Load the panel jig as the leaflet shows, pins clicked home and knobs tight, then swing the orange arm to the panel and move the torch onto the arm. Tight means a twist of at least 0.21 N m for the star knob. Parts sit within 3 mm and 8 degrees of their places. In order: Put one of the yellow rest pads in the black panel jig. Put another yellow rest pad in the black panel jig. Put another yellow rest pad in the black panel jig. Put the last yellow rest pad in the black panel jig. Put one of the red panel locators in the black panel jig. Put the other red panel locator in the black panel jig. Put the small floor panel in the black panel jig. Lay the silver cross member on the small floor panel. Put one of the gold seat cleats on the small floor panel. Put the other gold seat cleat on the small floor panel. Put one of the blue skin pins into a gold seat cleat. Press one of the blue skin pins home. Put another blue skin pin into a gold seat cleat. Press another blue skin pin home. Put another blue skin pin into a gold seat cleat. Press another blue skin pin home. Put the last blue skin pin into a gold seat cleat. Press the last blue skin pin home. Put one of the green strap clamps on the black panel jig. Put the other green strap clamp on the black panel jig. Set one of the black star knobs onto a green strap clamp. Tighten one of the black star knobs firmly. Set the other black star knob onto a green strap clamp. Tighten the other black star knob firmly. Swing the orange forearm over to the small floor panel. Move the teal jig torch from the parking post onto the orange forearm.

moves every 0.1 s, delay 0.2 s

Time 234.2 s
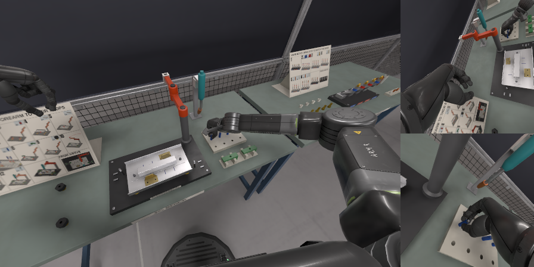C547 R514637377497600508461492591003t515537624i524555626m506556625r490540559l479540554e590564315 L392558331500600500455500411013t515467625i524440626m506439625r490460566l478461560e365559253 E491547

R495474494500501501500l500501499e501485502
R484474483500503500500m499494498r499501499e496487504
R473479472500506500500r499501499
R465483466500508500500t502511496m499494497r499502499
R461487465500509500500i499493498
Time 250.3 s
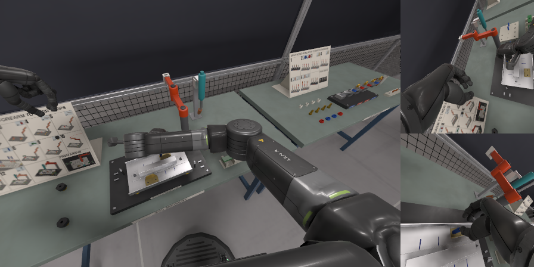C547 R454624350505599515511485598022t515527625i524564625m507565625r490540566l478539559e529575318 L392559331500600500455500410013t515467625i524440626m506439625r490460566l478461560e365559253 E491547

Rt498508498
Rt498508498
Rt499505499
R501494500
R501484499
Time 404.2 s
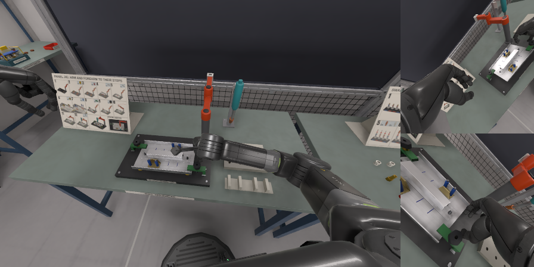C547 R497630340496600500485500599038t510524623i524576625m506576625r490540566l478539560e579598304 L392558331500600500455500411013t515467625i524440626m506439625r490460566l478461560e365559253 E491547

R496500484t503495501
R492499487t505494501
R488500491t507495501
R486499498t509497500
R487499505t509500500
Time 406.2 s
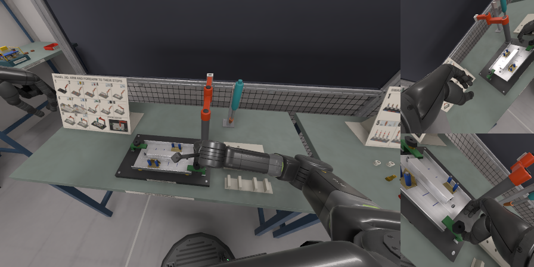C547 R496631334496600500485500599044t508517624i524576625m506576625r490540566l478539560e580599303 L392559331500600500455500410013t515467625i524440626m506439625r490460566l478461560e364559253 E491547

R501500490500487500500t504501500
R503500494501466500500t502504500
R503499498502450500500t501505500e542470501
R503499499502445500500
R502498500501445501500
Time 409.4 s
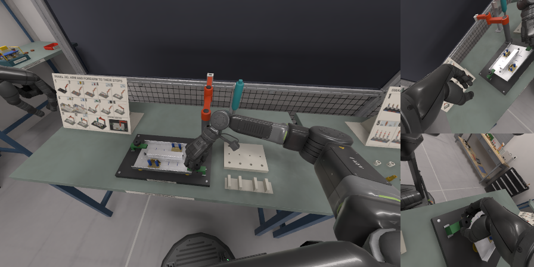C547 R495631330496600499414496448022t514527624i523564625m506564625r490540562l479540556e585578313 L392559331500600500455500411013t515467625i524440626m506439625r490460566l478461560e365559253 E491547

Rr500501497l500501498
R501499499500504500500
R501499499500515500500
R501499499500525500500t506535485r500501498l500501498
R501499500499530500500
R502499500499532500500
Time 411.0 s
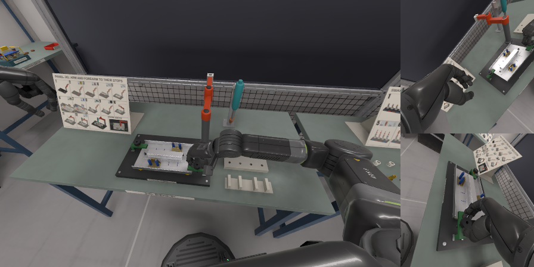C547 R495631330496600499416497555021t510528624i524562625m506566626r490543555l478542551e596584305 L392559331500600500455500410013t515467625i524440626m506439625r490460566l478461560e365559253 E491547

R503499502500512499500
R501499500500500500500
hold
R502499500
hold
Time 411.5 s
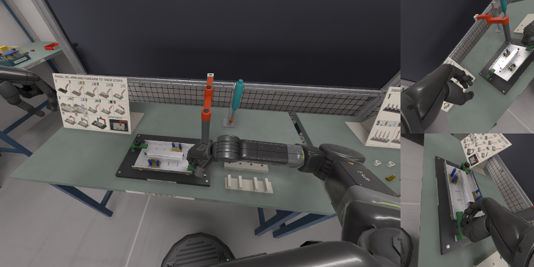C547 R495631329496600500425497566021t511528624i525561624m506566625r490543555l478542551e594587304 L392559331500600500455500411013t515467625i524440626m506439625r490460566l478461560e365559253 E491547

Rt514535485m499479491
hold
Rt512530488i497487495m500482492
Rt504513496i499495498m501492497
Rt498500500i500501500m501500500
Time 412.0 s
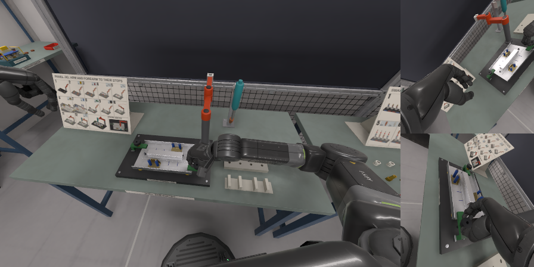C547 R495631329496600500423497564021t514528624i524561625m505566625r490543555l478542551e594586304 L392559331500600500455500411013t515467625i524440626m506439625r490460566l478461560e365559253 E491547

Rt499499500i500501500m500501500
Rt499498500i500501500m499501500
Rt500498500i500502500m499502500
Rt500496500i500504500m500504500
Rt501491500i500512500m500509499r500499502l500499501
Rt502493500i499511500m501507499r500498506l501498505
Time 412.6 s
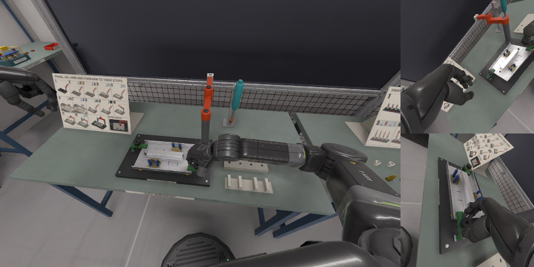C547 R495631329496600500423497564027t512525624i525564625m505569626r490543555l478542551e594586304 L392559331500600500455500411013t515467625i524440626m506439625r490460566l478461560e365559253 E491547

Rr500498504l500498504
Rt502499500m501501500r500498507l501499506
hold
Rr500500505l501499504
Rr500500502l500500502
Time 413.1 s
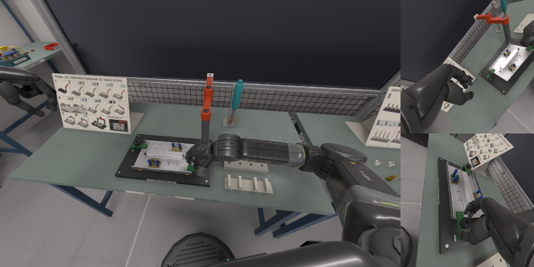C547 R495631329496600500424497564044t514517624i524576625m506577625r490541561l478540556e594586304 L392559331500600500455500411013t515467625i524440626m506439625r490460566l478461560e365559253 E491547

Rl500500501
hold
hold
R501490499
R501478499
R501465500
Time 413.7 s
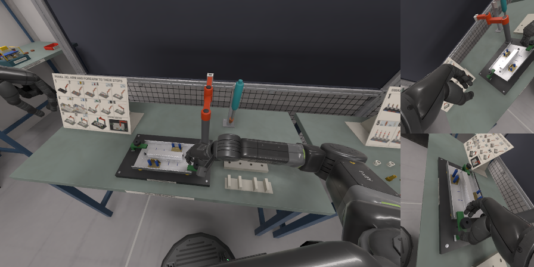C547 R495631329496600500424497564044t515517624i524577625m506577625r490540566l478539560e594586304 L392559331500600500455500410013t515467625i524440626m506439625r490460566l478461560e365559253 E491547

R502457501
R505451505
R509448510500501500500t500502500i500498500m500498500e505471510
R514450517501505502500t500504500i500496500m500496500e508471506
R518454523503510503500t500504500m500496500
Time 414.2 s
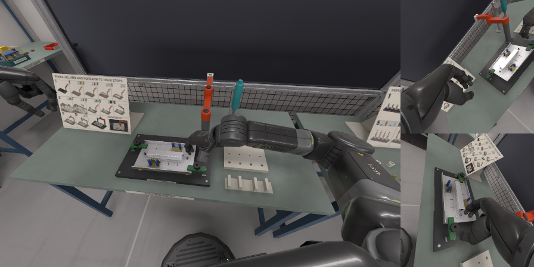C547 R495611331496600500424497564044t515517624i524577625m506577625r490540566l478539560e594579308 L392559331500600500455500411013t515467625i524440626m506439625r490460566l478461560e365559253 E491547

R523461528504513504500t500504500i500496500m500496500
R526465533505515504500t500503500i500496500m500496500
R526470537505515504500t500503500m500496500
R524473541506516504500t500503500i500496500m500496500
R522478544506516503500t500503500m500496500
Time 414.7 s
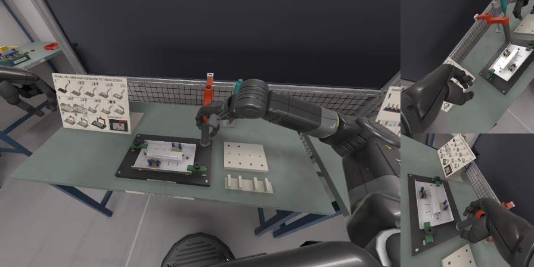C547 R505590345491599507438488578033t515523624i524570625m506570625r490540566l478539560e600567308 L392559331500600500455500411013t515467625i524440626m506439625r490460566l478461560e365559253 E491547

R519482546507517503500t500503500i500496500m500496500
R516487549507517503500t500503500i500497500m500496500
R514490550507517503500t500503500i500496500m500496500e489498508
R511491551508517502500t500503500i500496500m500496500e484498511
R509489550508517501500t500503500m500496500e481497513
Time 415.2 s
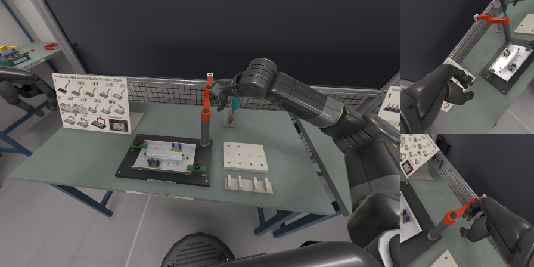C547 R515581369489597521464477590023t515527624i524565625m506564625r490540566l478539560e600565308 L392559331500600500455500411013t515467625i524440626m506439625r490460566l478461560e365559253 E491547

R508486549508517501500t500504500i500496500m500496500
R507481548508516500500i500496500m500495500
R505477547508516500500t500504500i500496500m500495500
R504475545508516500500t499504500i500496500m500495500
R503480541508517499500i500496500m500495500
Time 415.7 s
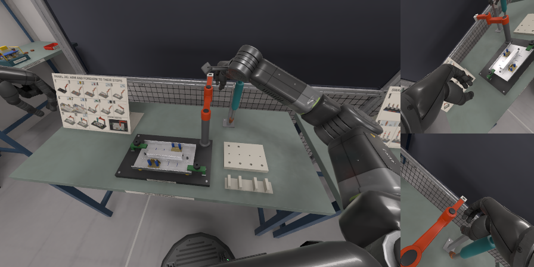C547 R520574396496594535491465593012t516532624i524559625m506557625r490540566l478539560e590563315 L392559331500600500455500410013t515467625i524440626m506439625r490460566l478461560e365559253 E491547

R502489536508516499500t500504500i500496500m500495500e467490513
R501509531506511499500t500504500i500496500m500497500
R502527525503505499500t500504500i499496500
R502539515t500504500i499496500
R501538505t500504500
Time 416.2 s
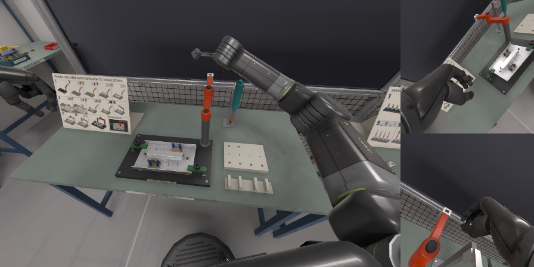C547 R522571416506589544513455588000t515538624i524553625m506551625r490540566l478539560e575559322 L392559331500600500455500410013t515467625i524440626m506439625r490460566l478461560e365559253 E491547

R501532499t500504500i500499500
R501524498t501508497i499496498m499496498
R501513499t502520492i497490496m499490495r500500497l500500498
Rt501513495i498493498m499493497l501500497
R501499499t500502499i500498499m500499499r500500497l501501497
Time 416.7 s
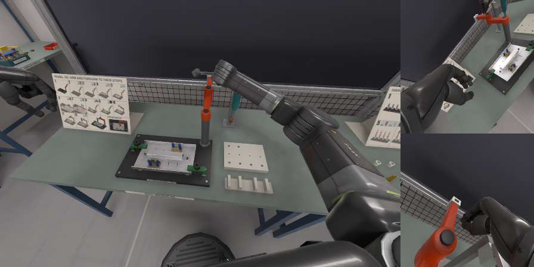C547 R522587418507589545513455588000t515542624i523550625m506550625r490540566l478539559e573567321 L392559331500600500455500411013t515467625i524440626m506439625r490460566l478461560e365559252 E491547

Ri500498499r500500497l501501497
Ri500499499r500500497
Rm500499500r500501498l500500498
Ri500498499
hold
R502498499m500498499
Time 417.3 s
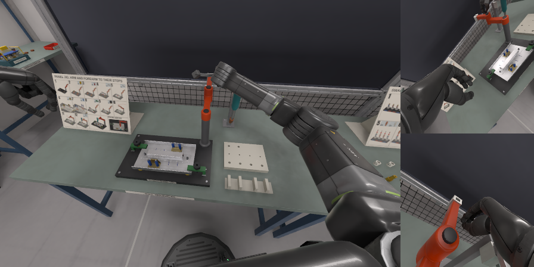C547 R522588418507589545513455588000t515542624i524550625m506550625r490541560l479540554e573568321 L392559331500600500455500410013t515467625i524440626m506439625r490460566l478461560e365559252 E491547

Ri499498500l500500501
hold
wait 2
R493500500
R485500501e486496504
R482499501
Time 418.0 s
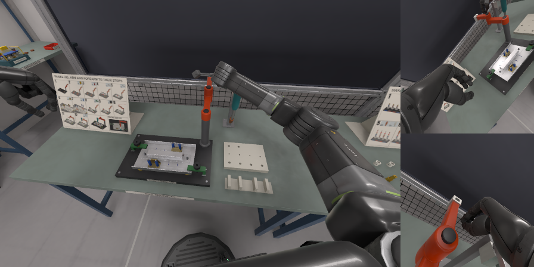C547 R522587418507589545513455588000t515541624i524550626m506550625r490541560l478540555e573568321 L392559331500600500455500411013t515467625i524440626m506439625r490460566l478461560e365559252 E491547

R484498502499499501500
R482499502498497501500
R478498502498496501500
R472498502497495500500
R469499501497495500500
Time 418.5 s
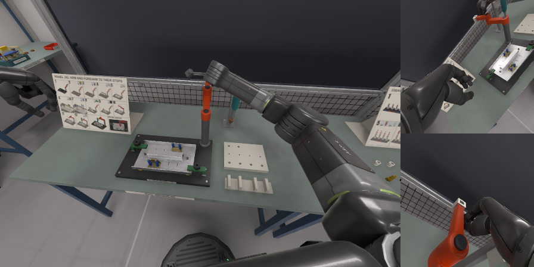C547 R514588420506590543512456589000t515541624i523549625m506550625r490541560l478540555e566566323 L392559331500600500455500411013t515467625i524440626m506439625r490460566l478461560e365559253 E491547

R467499499496495500500
R467498496496495500500t501508497i499496498m499496498r500500501
R467498494496494501500t502517494i498492497m499492496r500501500l501500499
R467498491497494501500t503523490i497489495m499490494r500501498l501501498e478492501
R467499488496495500500t503525488i496488494m499489493
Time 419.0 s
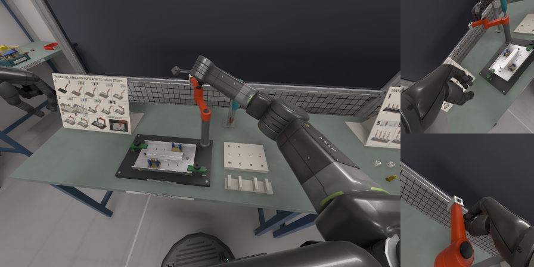C547 R498588420502593538505462592000t515541624i524549625m506549625r490541560l478540555e553564324 L392559331500600500455500410013t515467625i524440626m506439625r490460566l478461560e365559252 E491547

R468498486496495500500t504527486i495486493m498487492r500501497l500501498
R468498484496494500500t504529484i495485492m498486491l500501498
R470499481496494500500t504530483i495483492m498485491r500501498
R471499478496494500500t504526486i495486493m498487492r500501498l500501498
R472499476496494500500t503517491i496491496m499492495r499501498
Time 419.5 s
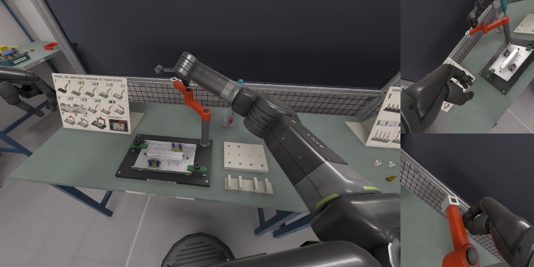C547 R480587414498595531495469595000t516546622i525549625m506548624r490542558l478542552e543561324 L392559331500600500455500411013t515467625i524440626m506439625r490460566l478461560e365559253 E491547

R475499475496495499500t502509495i499494497m499496497r499501498l500501498
R478499474496495499500t501500499i503497499m500500501r500501498l500501498
R480499473497495500500t500496500i502500500m502502501r500501499l500500499
R483499473497496500500t500496500r500499502l501498502
R486499473497496499500m500501500r500498504l501498504e498500499
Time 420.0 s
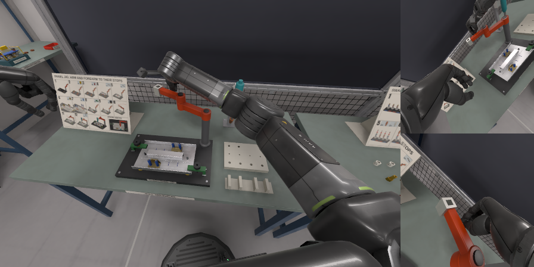C547 R466587402496597524485476596000t514546622i524550625m504549624r490544555l478543549e537561323 L392559331500600500455500411013t515467625i524440626m506439625r490460566l478461560e365559253 E491547

R489499475497496499500r500498504l501498504e499498500
R492498478498497500500r500499503l501499503
R494498482498498500500i499499500
R496499486498498499500r500500501
R497499487498498500500r500500501l500500501
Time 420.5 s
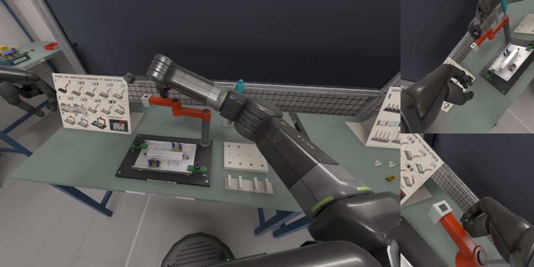C547 R458587390495598519478480596000t515543622i525551625m505550625r490542559l479540553e537562323 L393559331500600500455500411013t515467625i524440626m506439625r490460566l478461560e365559253 E491547

R497498489498498500500t499500500
R497498490498497500500m500499500
R494499486498496499500t500499501i499498499
R493499481498496499500
R492499475497495499500m500498499
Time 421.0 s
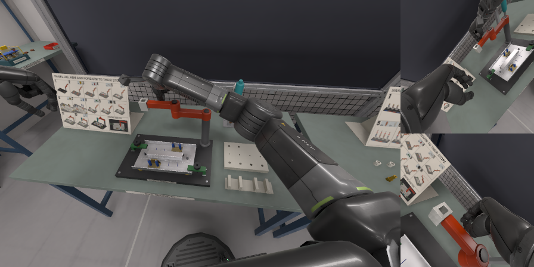C547 R456587384495599516475483595000t514545621i524551626m505551625r490542560l478540555e537562323 L393559331500600500455500411013t515467625i524440626m506439625r490460566l478461560e365559252 E491547

R494500471496494499500
R499501471496494499500
R504501472496494498500
R508502473496494498500
R511502474496494498500m500499500
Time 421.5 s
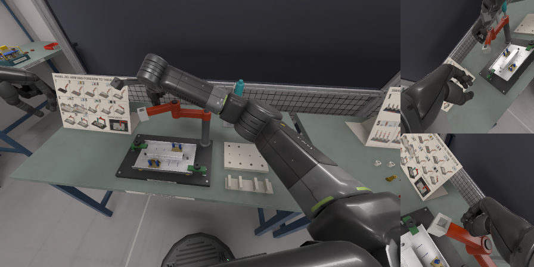C547 R453587374496599510466489593000t514545621i524551626m504551626r490542560l478540555e537563323 L392559331500600500455500410013t515467625i524440626m506439625r490460566l478461560e365559253 E491547

R514502477496495499500e515503502
R515501480496495499500
R515501484497496498500
R516501487497496498500
R517501491m501498499
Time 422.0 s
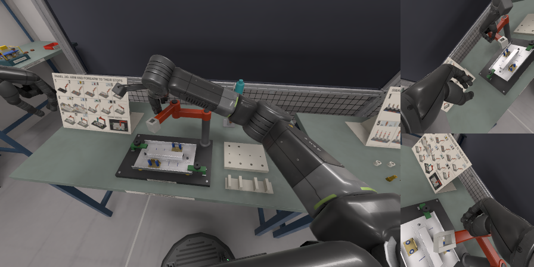C547 R458587362498600504457496590000t514545622i524551626m504551626r490542560l478540555e544565324 L393559331500600500455500411013t515467625i524440626m506439625r490460566l478461560e365559253 E491547

R516501493498498499500
R511501496t500501499i499496498m500497498r500500498l500500499
Rt500499500i499498499m500499499r500500499
R500500500500500500500
R496500500t500503499i498495498m500496498r500500501l501500501
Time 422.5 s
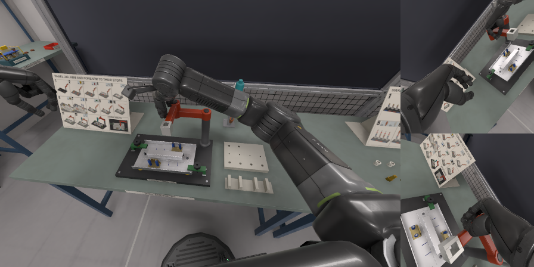C547 R464587358500600500453500588000t515545622i524551625m505551626r490542560l478540555e550566324 L393559331500600500455500411013t515467625i524440626m506439625r490460566l478461560e365559253 E491547

R493500500t502517493i497489496m500490495
R492499500t504529485i495483492m499484490r500500499l500500499
R495498500t505529485r500501497l500501498
hold
Rt504526485r500501498l500501498
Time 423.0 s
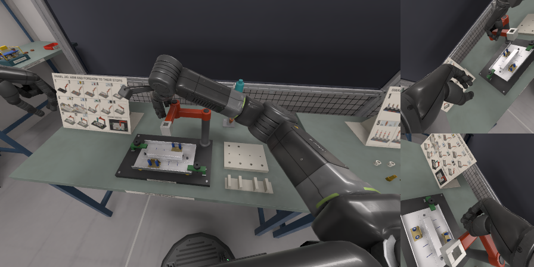C547 R461587358500600500453500588000t515547621i524549625m505549625r490542560l479540554e547566324 L393559331500600500455500411013t515467625i524440626m506439625r490460566l478461560e365559253 E491547

Rt503523487i496486493m497487492r500501498l500501498
Rt501515492i497491496m497491495r500501498
R501494499t500507496i500493498m497495498r499501498l500501498
R501485499t500498499i504496499m499500500r499501498
R505474501t500494500i501501500m502503501r500500499
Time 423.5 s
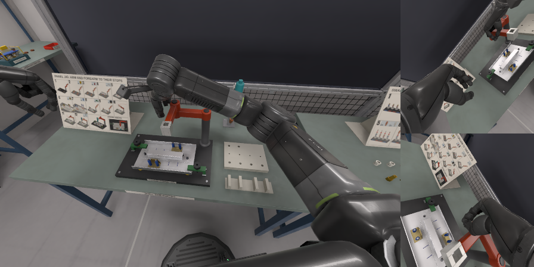C547 R461587358500600500453500588000t514548621i520552626m505549625r490543556l478542551e547566324 L393559331500600500455500410013t515467625i524440626m506439625r490460566l478461560e365559253 E491547

R512467505t499483502i503515503m501513502r500498504l500500502
R524468512499501502500t499471503i502528503m499526503r500497508l501498506
R536477519499503504500t500471502i501529501m501528501r500497511l501497506
R547485524498505505500i499521499
R550490524498505505500t501492500i499510497e539501498
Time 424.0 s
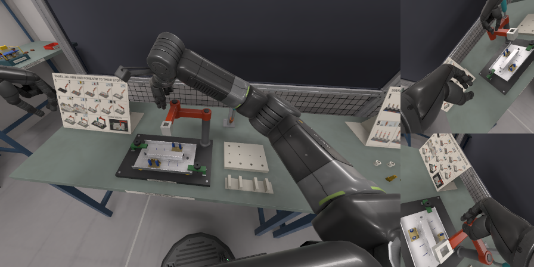C547 R465575360499600500453500588014t513531623i526560628m504561627r490541559l478542552e549560325 L393559331500600500455500410013t515467625i524440626m506439625r490460566l478461560e365559253 E491547

R550492522498504504500i499504498m501502499l500500502
R552492519499504504500t501500501
R551492516498504504500
R552491516499504504500l500500502
R552491516498504504500t501501500i499499499m501500499
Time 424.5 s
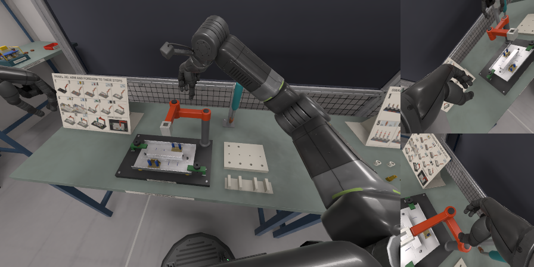C547 R489570372491600497460499592052t514513624i524580626m505580626r490540566l478540557e567561323 L392559331500600500455500411013t515467625i524440626m506439625r490460566l478461560e365559253 E491547

R553491516498505504500
R553490518498505505500l501499501
R551489518498505505500e526495490
R549488518498504504500
R548487518499504504500
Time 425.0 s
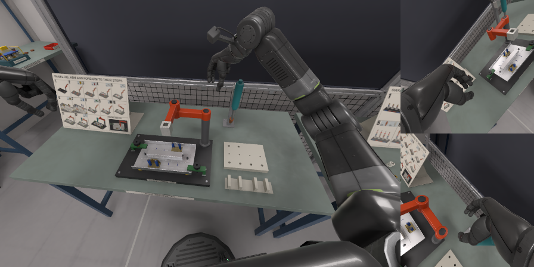C547 R515566381483598495468499595050t515514624i523579625m506580625r490540566l478539559e583561319 L392559331500600500455500410013t515467625i524440626m506439625r490460566l478461560e365559253 E491547

R542490516499504504500
R536493513499504503500
R526499509499503502500
R515506505
R507509502
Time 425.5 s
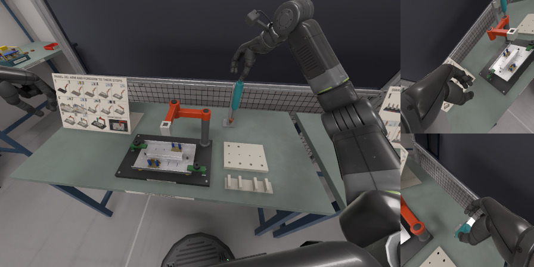C547 R537561389476597494475500597050t515514624i523579625m506580625r490540567l479539560e591558315 L392559331500600500455500410013t515467625i524440626m506439625r490460566l478461560e364559253 E491547

hold
hold
hold
hold
hold
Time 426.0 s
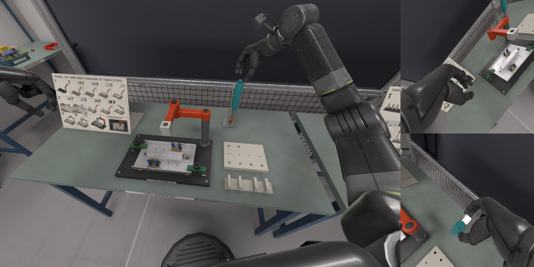C547 R541564391475597494476500597050t515514624i523579625m506580625r490540567l479539560e593560314 L392559331500600500455500411013t515467625i524440626m506439625r490460566l478461560e364559253 E491547

hold
hold
R500500499
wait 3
R499507496501501500500
R497515494502502500500
R498521495
R500521497
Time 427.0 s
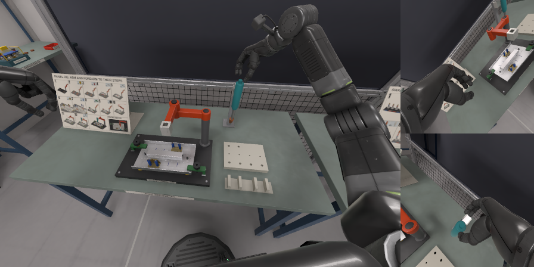C547 R540565391475597494476499597050t515514624i523579625m506580625r490540567l479539560e593561313 L392559331500600500455500411013t515467625i524440626m506439625r490460566l478461560e364559253 E491547

R501517499
R501512499
R501506499
hold
hold
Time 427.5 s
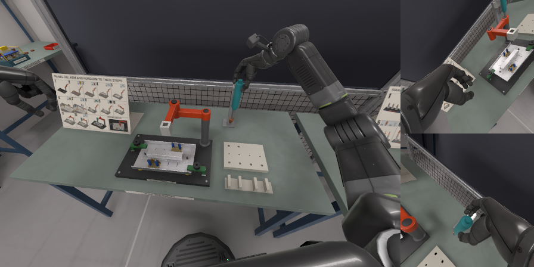C547 R539574390475597496478498597050t515514624i523579625m506580625r490540567l479539560e596566311 L392559331500600500455500410013t515467625i524440626m506439625r490460566l478461560e364559253 E491547

Rt500503500i500498500m500498500
Rt500505500i500496500m500496500
Ri500496500
Rt500504500i500496500m500496500
Rt500503500i500496500m500496500
Rt500503500i500496500m500496500
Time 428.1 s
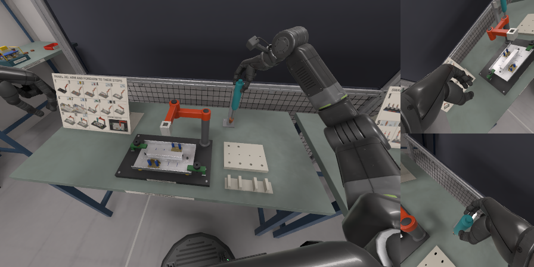C547 R539575390475597496478498598042t515518624i523575625m506576625r490540567l479539560e596567311 L392559331500600500455500411013t515467625i524440626m506439625r490460566l478461560e364559253 E491547

Rt500503500i500496500m500496500
Rt500503500i500496500m500496500
Rt500503500i500496500m500496500
Rt500503500i500496500m500501500
Rt500503500i500501500
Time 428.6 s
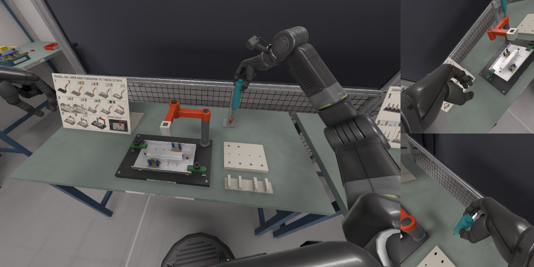C547 R539575390475597496478498598032t515523624i523569625m506570625r490540567l479539560e596567311 L392559331500600500455500411013t515467625i524440626m506439625r490460566l478461560e364559253 E491547

Rt500499500i500501500m500500501
Rt500509498i500495499m500494499r500501498l500501499
Rt501515496i499491498m500491497r500500497l501500497
Rr500500497l501500497
Rt501517496i499491498m499491497r500500497l501500497
Rt501520494i499490497m499490497r500500497l501500497
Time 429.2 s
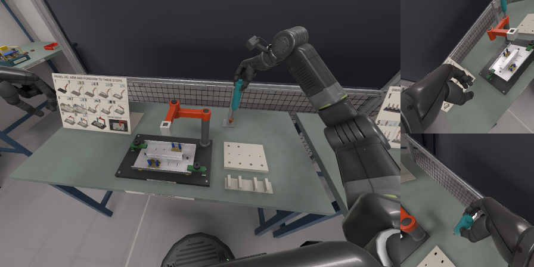C547 R539575390475597496478498597028t516526624i524568625m507569625r490540564l479539558e596567311 L392559331500600500455500410013t515467625i524440626m506439625r490460566l478461560e364559253 E491547

Rt502522493i499489497m499489496r500500497
Rt502524493i498487497m500487496r500500497l500500498
Rt502524492r500500497l500500498
R501498499t502525491i498486496l500501498
R501496499t502526491m500487495r500501498l500501498
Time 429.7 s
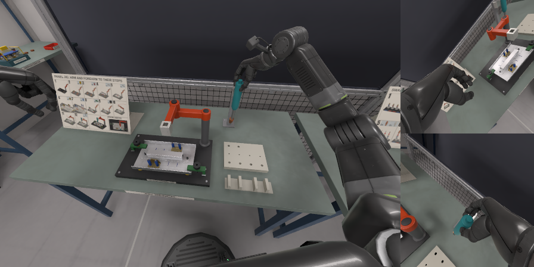C547 R539575390475597496478498597026t516527624i524567625m506569625r490540560l479539554e596567311 L392559331500600500455500410013t515467625i524440626m506439625r490460566l478461560e364559253 E491547

R501488499t502527491m499486495
R500478499t503529489i498485495m499485494r500501499l500501499
R497469492t503532487i497483494m499483493r499501499
R492468481l500501499
R485474468t504532487r500501499l500501499
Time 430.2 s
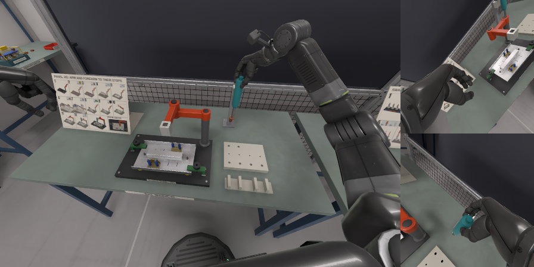C547 R539570389475597496478499598026t515527624i524567625m505569625r490541557l479541552e595565311 L392559331500600500455500411013t515467625i524440626m506439625r490460566l478461560e364559252 E491547

R480490456r500501499e510502493
R477504452e513507490
R475511451
R473509453
R469506454
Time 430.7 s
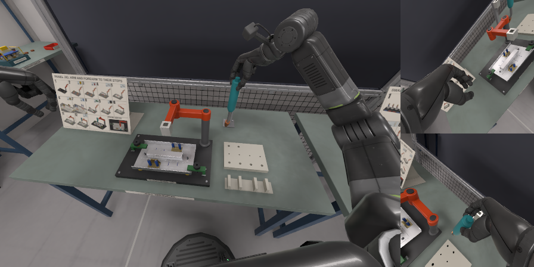C547 R530565372475597496478498598026t515527624i523567625m505568625r490542556l478542551e598564310 L392559331500600500455500410013t515467625i524440626m506439625r490460566l478461560e364559253 E491547

R465502456499499500500
R462498458
R460494460
R459491463
R457490465e466484520
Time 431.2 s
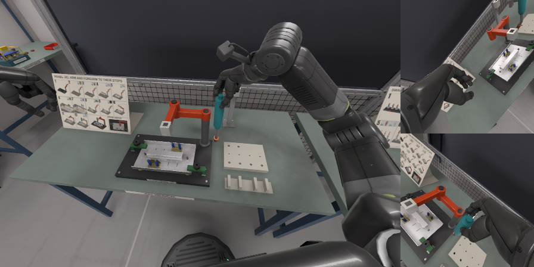C547 R513568350475597496477499597026t515527624i523567625m505568625r490542556l478542551e595566311 L392559331500600500455500411013t515467625i524440626m506439625r490460566l478461560e364559253 E491547

R457489467499500501500e470471518
R458489467e471463515
R458489466e467460513
R457487470500499500500e464460512
R456486478e461464509
